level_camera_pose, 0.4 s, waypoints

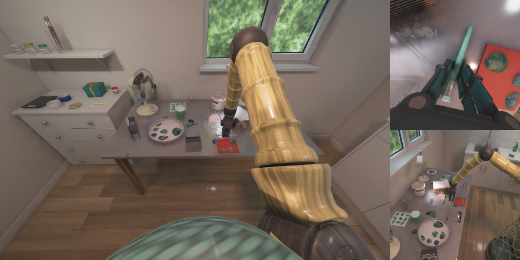R 239 720 754, 0 100 1, -6 1 -100, 26. Base. Head -24 42. Camera 1488, 0 67 74, 100 0 0
R560680439500600501494501400026 B500500500 E500500

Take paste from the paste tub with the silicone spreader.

R558680439500600501494501400026
